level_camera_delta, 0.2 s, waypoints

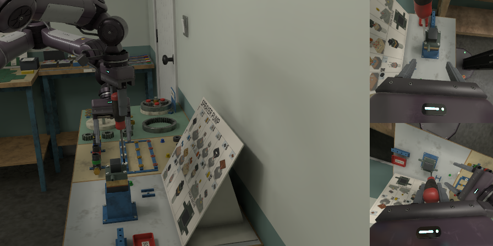R -184 344 1107, 0 100 0, -54 0 84, 29. L -222 459 1184, 9 82 -57, -99 -1 -17, 78. Base. Camera 646, -1 33 94, 100 3 0

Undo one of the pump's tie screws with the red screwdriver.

R499507500500486500471 L500500500
